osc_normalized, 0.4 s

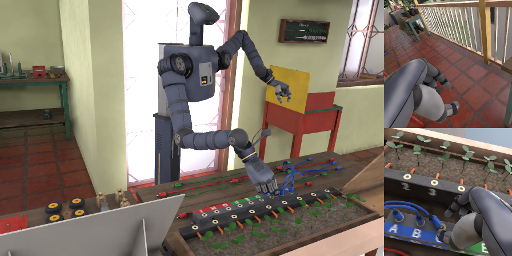R 646 -382 63, 25 37 -89, 79 -62 -4, 14, tips 15 26 124, 15 68 126, 6 44 74, -9 39 64, -22 40 57. L 419 414 212, 36 -15 -92, -74 -65 -18, 15, tips 15 -26 124, 15 -68 125, 7 -44 74, -10 -40 66, -22 -39 60. Base. Camera 919 -1349 611, -51 80 -32, 83 55 4

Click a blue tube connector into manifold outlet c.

[0.032, 0.028, 0.032, -0.307, 0.316, 0.045, 0.70, 0.000, 0.000, 0.000, 0.000, 0.000, 0.000, 0.000, 0.000, 0.000, 0.000, 0.008, 0.004, -0.001, -0.007, 0.013, 0.000, 0.000, 0.000, 0.000, 0.000, 0.000, 0.68, 0.000, 0.000, 0.000, 0.000, 0.000, 0.000, 0.000, 0.000, 0.000, 0.000, 0.000, 0.000, 0.000, 0.000, 0.000, 0.000, 0.000, 0.000]
